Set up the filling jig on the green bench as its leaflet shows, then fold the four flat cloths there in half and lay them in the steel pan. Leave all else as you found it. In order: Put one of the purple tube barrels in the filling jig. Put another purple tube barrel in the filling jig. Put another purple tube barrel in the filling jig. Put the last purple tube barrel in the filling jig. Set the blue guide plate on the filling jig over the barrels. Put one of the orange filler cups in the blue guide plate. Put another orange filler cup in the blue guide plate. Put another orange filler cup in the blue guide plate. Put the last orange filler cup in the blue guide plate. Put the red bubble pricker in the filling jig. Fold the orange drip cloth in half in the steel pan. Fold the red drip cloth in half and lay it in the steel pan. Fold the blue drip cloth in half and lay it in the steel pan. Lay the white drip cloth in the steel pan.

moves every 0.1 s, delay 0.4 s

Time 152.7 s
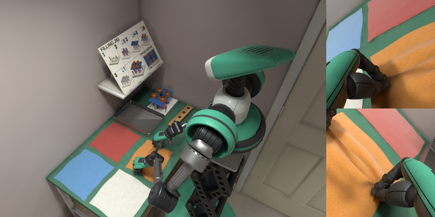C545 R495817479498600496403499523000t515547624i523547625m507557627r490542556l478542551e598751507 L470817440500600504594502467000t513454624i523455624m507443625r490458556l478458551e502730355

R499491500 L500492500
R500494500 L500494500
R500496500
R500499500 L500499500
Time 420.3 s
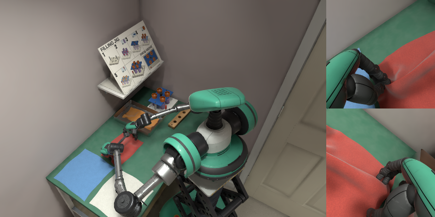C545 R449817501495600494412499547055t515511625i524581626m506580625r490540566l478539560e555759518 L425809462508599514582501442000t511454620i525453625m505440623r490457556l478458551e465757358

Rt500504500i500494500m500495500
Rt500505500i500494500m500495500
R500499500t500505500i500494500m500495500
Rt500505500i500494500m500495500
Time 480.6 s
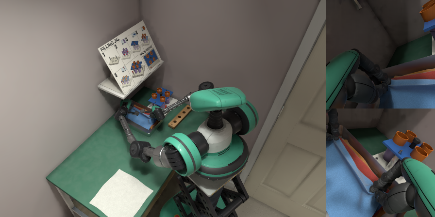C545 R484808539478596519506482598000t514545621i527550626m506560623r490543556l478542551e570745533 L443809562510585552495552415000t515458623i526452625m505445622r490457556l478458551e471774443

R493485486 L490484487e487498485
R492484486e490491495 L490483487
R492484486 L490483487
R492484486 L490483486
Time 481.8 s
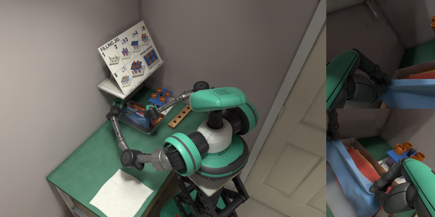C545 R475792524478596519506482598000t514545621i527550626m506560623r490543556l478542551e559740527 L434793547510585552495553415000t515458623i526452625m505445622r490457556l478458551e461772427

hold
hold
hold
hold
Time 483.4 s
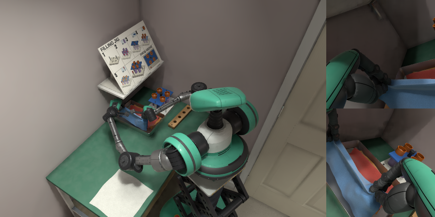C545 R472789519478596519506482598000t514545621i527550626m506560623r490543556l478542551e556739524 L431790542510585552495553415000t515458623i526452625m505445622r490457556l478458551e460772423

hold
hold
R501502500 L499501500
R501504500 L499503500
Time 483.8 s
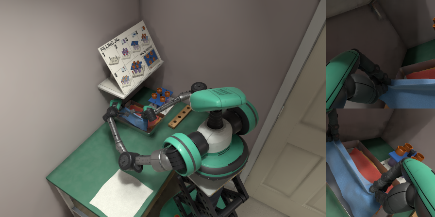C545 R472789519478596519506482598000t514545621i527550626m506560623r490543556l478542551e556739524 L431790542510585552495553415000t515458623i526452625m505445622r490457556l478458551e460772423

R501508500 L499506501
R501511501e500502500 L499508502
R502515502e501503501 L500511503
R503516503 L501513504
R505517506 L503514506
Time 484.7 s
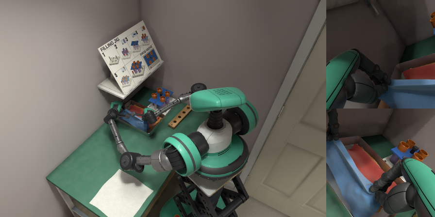C545 R472795520478596519506482598000t514545621i527550626m506560623r490543556l478542551e556741524 L432796543510585552495552415000t515458623i526452625m505445622r490457556l478458551e461774424

R510509514 L508507515
R510508514 L508506515
R510508515e511499508 L508506515
R510508515 L509506515
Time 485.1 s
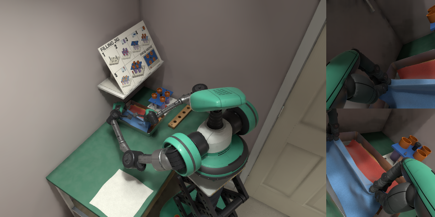C545 R475801525478596519506482598000t514545621i527550626m506560623r490543556l478542551e559744526 L434802548511585552495552415000t515458623i526452625m505445622r490457556l478458551e464775429

R510506515 L509504516
R511506515 L509503516
R511505515 L509503516
R509504513 L507503514
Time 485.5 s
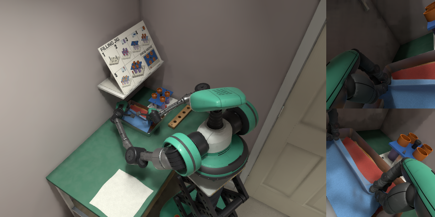C545 R479805531478596519506482598000t514545621i527550626m506560623r490543556l478542551e564744530 L438806554511585552495552415000t515458623i526452625m505445622r490457556l478458551e467775434

R507503510 L506502511501500501500
R506503507 L504501507
R504502504 L502500505
R502501502
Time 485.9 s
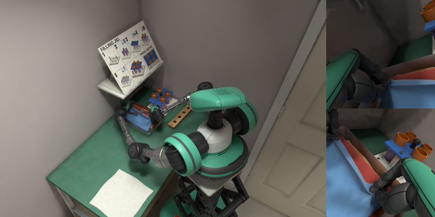C545 R483807538478596519506482598000t514545621i527550626m506560623r490543556l478542551e569745533 L442808561511585552495552415000t515458623i526452625m505445622r490457556l478458551e470774441

hold
hold
R501502500i492484493 L498500500
Rt503509496i495492496m500499499r500499502l500499501 L499501500t502485493i496506497m500500499r500501502l500501501
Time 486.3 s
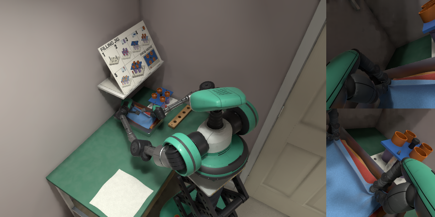C545 R485808541478596519506482598000t514545621i527550626m506560623r490543556l478542551e571745534 L444809564510585552495553415000t515458623i526452625m505445622r490457556l478458551e472773445

R501503500t502491502i498506500m500507502r500499504l500499503 L499501500t501505499i499491500m501490502r500501504l501502505
Rt501478503i498519500m500512502r500497507l501497506 Lt500520501i499478501m501483503r500503507
R501502500t502475503i498520499m500511502r500498507l501498507 Lt502523502m501484503r500502507l501501507
Rt500482502r500499505 L500499501i499484500m500491502r500501505
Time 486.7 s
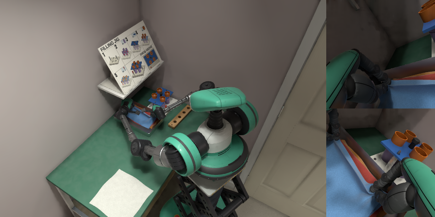C545 R485809541478596519506482598000t514545621i526550626m506560623r490543556l478542551e571745534 L444809564510585552495553415000t515458623i526452625m505445622r490457556l478458551e473773445

Rt500493501m500502501r500500502 Lt500507500i499493499m500497500r500500502
Rr500500502 Lt500501500r500500502l500500501
Rt500501500 Li500499500
L500500499
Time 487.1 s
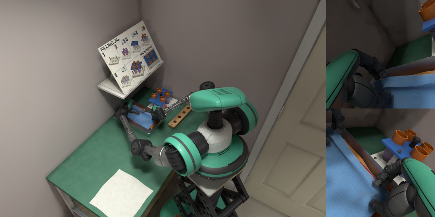C545 R485809541478596518505482598031t515524624i524569625m506572625r490540564l479539558e572746534 L444810564510585552495553415031t515476624i525432626m506428625r490460564l479461558e473773445

hold
hold
hold
hold
hold
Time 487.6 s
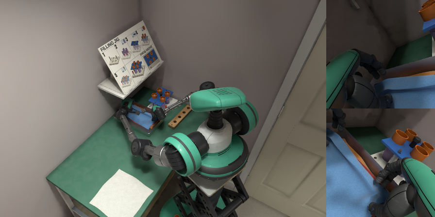C545 R485809541478596518505482598037t515521624i524573625m506573626r490540566l479539559e572746534 L444810565510585552495553415037t515479624i524427625m506427625r490460566l479461559e473773445

R501499501 L501499501
hold
R501500500
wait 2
R500496500 L500497500
R500492499e499493501 L500493499
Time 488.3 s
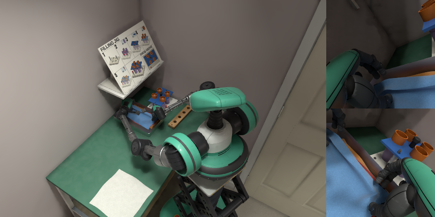C545 R485809542478596518505482598037t515521624i524573625m506573626r490540566l479539559e572746535 L444810565510585552495553415037t515479624i524428625m506427625r490460566l479461559e473773446

R499488498 L500487498
R498485496 L499485496
R495484491 L495485491
R492487485 L491487485e486500482
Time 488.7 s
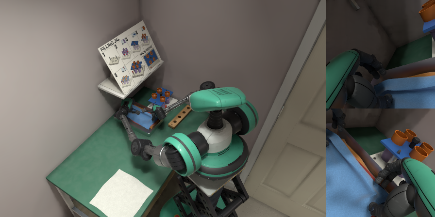C545 R485809541478596518505483598037t515521624i524573625m506573626r490540566l479539559e572746535 L444809565510585552495553415037t515479624i524428625m506427625r490460566l479461559e473773445

R489490480 L489490480
R488492478 L488493477
R488494478499499499500 L488494477
R489495480499498498500e486496491 L488495477499500500500
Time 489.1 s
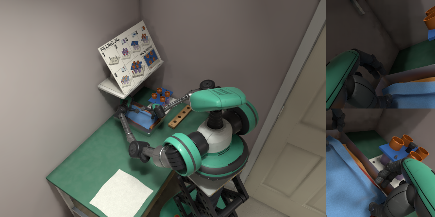C545 R484803539478596518505483598037t515521624i524573625m506573626r490540566l479539559e571743535 L443803562510585552495553415037t515479624i524428625m506427625r490460566l479461559e470773442

R491497482499497497500 L489497476498499500500
R492498482498496497500 L488498476
R492499482498495497500 L488499476499499499500
R492499483498495496500 L488499476498499499500
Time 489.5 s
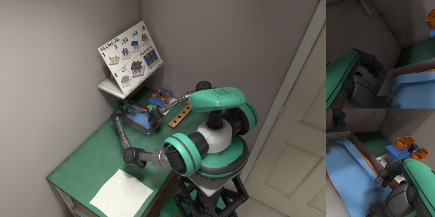C545 R479800529479596517504483599037t515521624i524573625m506573626r490540566l479539559e565742531 L438800552509585552495553415037t515479624i524428625m506427625r490460566l479461559e465774432

R492499483498495496500 L489499476
R492498483498496497500 L489499477499499500500
R493499485498496498500 L490499480499499500500
R495499488498497498500 L491499483498500500500
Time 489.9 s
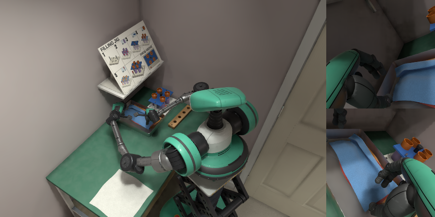C545 R476799521483598514497485599037t515521624i524573625m506573626r490540566l479539559e560742527 L433799541509586551497551414037t515479624i524428625m506427625r490460566l479461559e461775422

R496499491499498498500 L494499487
R497499495500498499500 L497499492
R499499497 L498500496
hold
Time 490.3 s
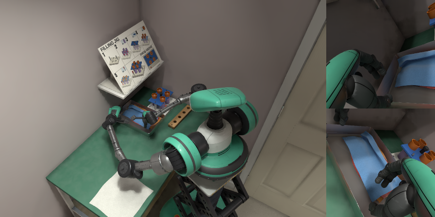C545 R472799514487599510490489599037t515521624i524573625m506573626r490540566l479539559e556742524 L428799532508587549498549413037t515479624i524428625m506427625r490460566l479461559e459775414

L500500500500499500500
R500500500
hold
Rt500497500i500503500m500503500 Lt500503500i500497500m500497500
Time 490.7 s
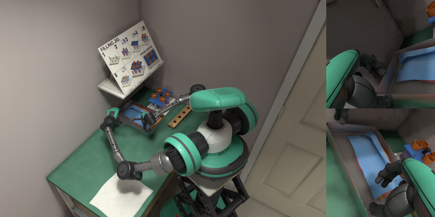C545 R472798512488599510488489599037t515521624i524573625m506573626r490540566l479539559e555742522 L427799529508587548498549413037t515479624i524428625m506427625r490460566l479461559e459775411

R501500503499501500500 L502499503500501500500
R503500506 L505499508499502500500
R505500511500502500500 L508499514499502500500
R506501514500504501500 L510499518499502501500
R506501517500505501500 L512499521498503501500
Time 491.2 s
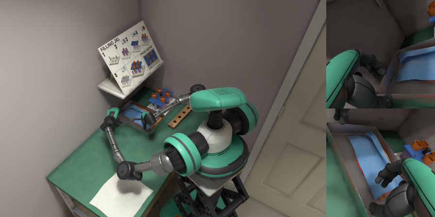C545 R471798512488599510488489599038t515520624i524573625m506573626r490540566l479539559e555742522 L427799529508587548498549413038t515480624i524427625m506427625r490460566l479461559e459775411

R506501518500505501500 L513499523498504500500
R507501519500505501500 L514499524498504500500
R508502519500505501500 L514500524498503501500
R508503519500504501500 L514501524499502501500
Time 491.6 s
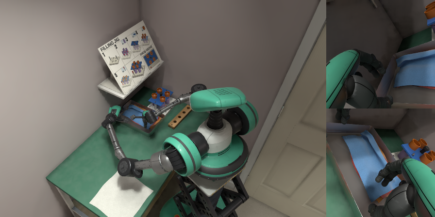C545 R473799516488599509492490599043t515518624i524576625m506576626r490540566l479539559e557742524 L430798534509588547496548412042t515482624i524425625m506424625r490460566l479461559e459774416

R509503520500505501500 L513501524500502500500
R510504520500505501500 L513502523
R511506521501505501500 L513504523
R510506520501505501500 L512505521
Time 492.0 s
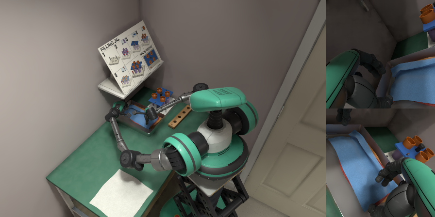C545 R476799525487599510500490599043t515518624i524576625m506576626r490540566l479539559e560743527 L435799544512589543490544411043t515482624i524425625m506424625r490460566l479461559e461772428

R509505518500504501500 L511504519
R507503513500503501500e506498504 L509502514
R505502508500502500500 L506502509
hold
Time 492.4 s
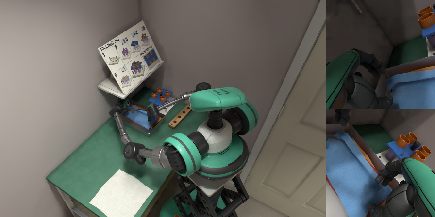C545 R480802534486598511507490599043t515518624i524576625m506576626r490540566l479539559e565744530 L441800555513589543489544411043t515482624i524425625m506424625r490460566l479461559e465770438

R501500501500501500500 L501500501
R500500500 L500499500
hold
hold
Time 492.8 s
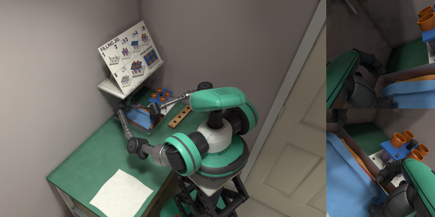C545 R483803540486598512512490599043t515518624i524576625m506576626r490540566l479539559e567744532 L445802562512589543489544411043t515482624i524425625m506424625r490460566l479461559e468768444

R501501501 L500501501500501500500
R502503502 L500503502500502499500
R504506503 L501505504500503498500
R505508503 L502507505500503497500
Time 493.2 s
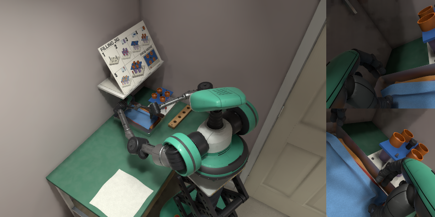C545 R483804540486598512513490599043t515518624i524576625m506576626r490540566l479539559e567744532 L445802562512589543489544411043t515482624i524425625m506424625r490460566l479461559e469768445

R504509503 L502508505500503498500
R503509503 L501508504500502498500
R502509502 L501508502
R501509501 L501508501
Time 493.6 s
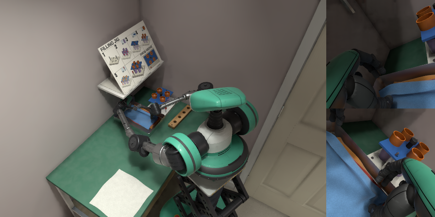C545 R484805541486598512513490599043t515518624i524576625m506576626r490540566l479539559e568745532 L445803563516589543487545412043t515482624i524425625m506424625r490460566l479461559e470766448

R501508500 L500507500
R501506500 L501504500
L500502500
hold
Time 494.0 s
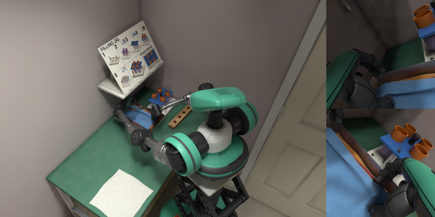C545 R485810543486598512513490599043t515518624i524576625m506576626r490540566l479539559e569747533 L446808564519589542486545412043t515482624i524425625m506424625r490460566l479461559e473762454

hold
hold
Rt500506500i500495500m500494500 Lt500494500i500505500m500505500
hold
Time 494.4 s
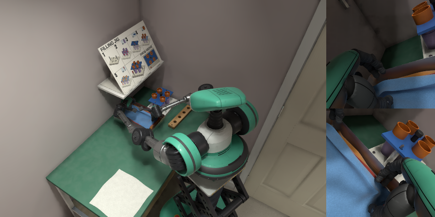C545 R485812543486598512513490599043t515518624i524576625m506576626r490540566l479539559e569749532 L446809565519589542486545412043t515482624i524425625m506424625r490460566l479461559e474761455

Rm500494500 Lt500494500i500505500
Rt500505500i500495500m500494500 Lt500495500i500505500m500505500
Rt500504500m500494500 Lt500496500i500505500
Rt500504500i500496500m500494500 Lt500496500i500505500m500505500
Rt500504500i500495500m500494500 Lt500495500i500505500m500505500
